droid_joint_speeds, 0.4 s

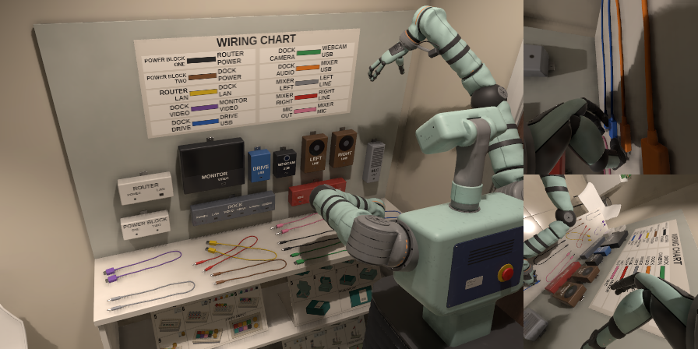R joints 142 43 -68 48 145 -117 -1, 533 -82 606, 44 -29 -85, 27 94 -19, 81, tips 13 -10 103, 18 89 104, 3 90 105. L joints 90 15 -99 78 50 -84 83, 581 -27 0, 40 49 -78, -80 60 -4, 12, tips 13 -22 90, 14 -57 91, 5 -37 62. Torso joints 200. Base. Camera -508 733 921, 82 -30 -48, -34 -94 1

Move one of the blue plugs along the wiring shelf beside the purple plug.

[0.00, 0.00, 0.00, 0.01, 0.00, 0.00, 0.01, 0.00, 0.000, 0.000, 0.000, 0.000, 0.000, 0.000, 0.000, 0.000, 0.000, 0.01, 0.01, 0.01, 0.02, 0.01, -0.02, 0.01, 0.93, 0.000, -0.005, 0.000, 0.003, 0.011, 0.002, 0.000, 0.000, 0.000, 0.000, 0.000, 0.000, 0.000]
